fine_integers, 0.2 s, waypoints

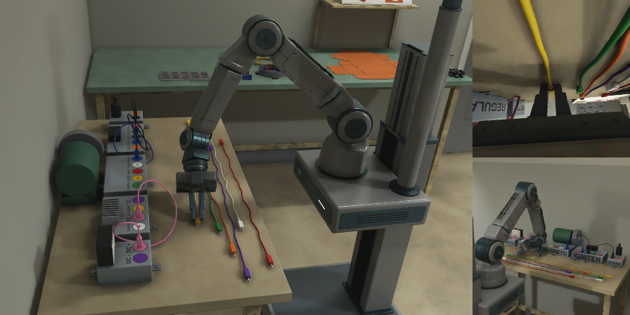R 542 149 815, 7 77 -64, -100 10 0, 11. Base. Camera 715 1209 1580, -22 -85 -48, -97 22 5
54231,14903,81536,-15993,17672,7578,1091,0,0,0

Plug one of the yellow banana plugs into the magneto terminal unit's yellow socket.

54010,13928,83036,-17621,17116,6512,0,-2,0,-1
